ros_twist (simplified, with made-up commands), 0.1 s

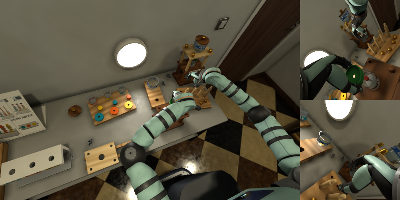R 683 -212 233, -1 -1 -100, 100 0 -1, 48, tips 13 9 104, 20 70 105, 5 70 105. L 559 -16 292, 0 0 -100, -95 33 0, 54, tips 13 -6 105, 20 -72 105, 5 -73 105. Base. Camera 279 295 965, 44 -24 -87, -36 -93 7

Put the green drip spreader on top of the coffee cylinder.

right_twist: {linear: {x: 0.000, y: 0.000, z: 0.000}, angular: {x: 0.00, y: 0.00, z: 0.00}}
right_gripper: {position: 0.048}
right_thumb: {thumb_x: 0.000, thumb_y: 0.000, thumb_z: 0.000}
right_index: {index_x: 0.000, index_y: 0.000, index_z: 0.000}
right_middle: {middle_x: 0.000, middle_y: 0.000, middle_z: 0.000}
left_twist: {linear: {x: -0.001, y: -0.014, z: -0.045}, angular: {x: 0.00, y: 0.00, z: 0.00}}
left_gripper: {position: 0.039}
left_thumb: {thumb_x: 0.000, thumb_y: 0.000, thumb_z: 0.000}
left_index: {index_x: 0.000, index_y: 0.000, index_z: 0.000}
left_middle: {middle_x: 0.000, middle_y: 0.000, middle_z: 0.000}
cmd_vel: {linear: {x: 0.000, y: 0.000}, angular: {z: 0.00}}
